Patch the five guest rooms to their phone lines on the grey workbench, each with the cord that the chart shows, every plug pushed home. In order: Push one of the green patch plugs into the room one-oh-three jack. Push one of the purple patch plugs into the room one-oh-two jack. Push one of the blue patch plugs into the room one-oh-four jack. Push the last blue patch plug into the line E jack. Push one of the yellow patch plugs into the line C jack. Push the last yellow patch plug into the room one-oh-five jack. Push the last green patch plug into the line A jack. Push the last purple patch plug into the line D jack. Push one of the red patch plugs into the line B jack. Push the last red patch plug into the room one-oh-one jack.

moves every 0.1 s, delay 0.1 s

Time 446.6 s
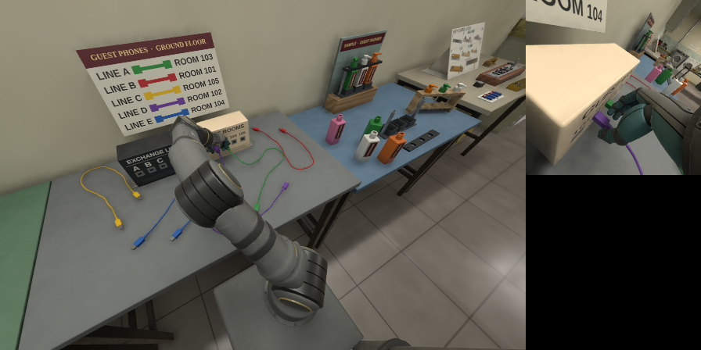C549 R459625387482596523579500561030t513519605i518560605m504564605e484562289

R499485468500477500500m500496500
R496493469500475500500m500495500
R494498471499474500500
R493500471499474500500
R493501471499474500500
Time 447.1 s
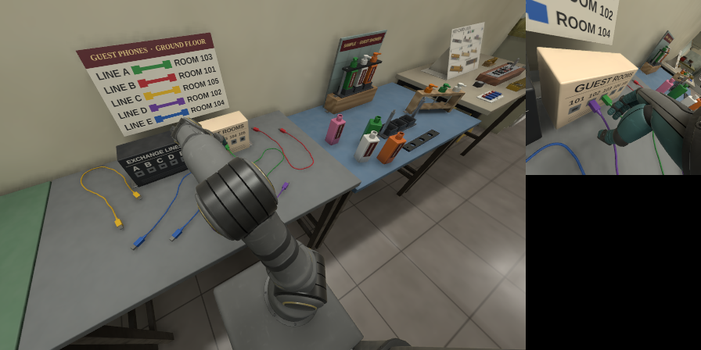C549 R458620375476595517557500582029t513519605i518560605m504561605e498553280

R492501471500474500500
R492501472500474500500
R492501472500474500500
R492501472500474500500
R493501472500474500500
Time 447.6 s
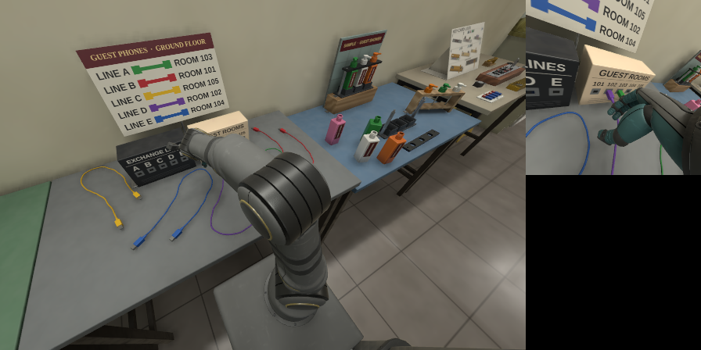C549 R454620365472596509528500596029t513519605i518560605m504561605e509549278

R492500472500474500500
R492500472499474500500
R492500472499474500500
R492501472499474500500
R492501472500474500500
